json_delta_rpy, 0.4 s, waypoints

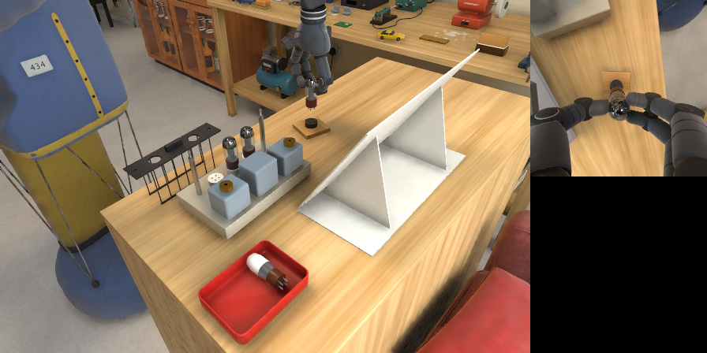R 765 342 131, -4 3 -100, -87 49 5, 23, tips 0 -24 158, 15 20 160, -15 21 160. Camera 1226 -464 593, -48 60 -63, 81 58 -7

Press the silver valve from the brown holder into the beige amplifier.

{"arm": {"position": {"x": -24.1, "y": -30.0, "z": 36.0}, "rotation": {"roll": 3.3, "pitch": -5.9, "yaw": 1.7}, "grip": 0.05, "thumb": {"thumb_x": 0.0, "thumb_y": 10.5, "thumb_z": -4.0}, "index": {"index_x": 0.0, "index_y": -8.5, "index_z": -4.0}, "middle": {"middle_x": 0.0, "middle_y": -10.6, "middle_z": -4.7}}}
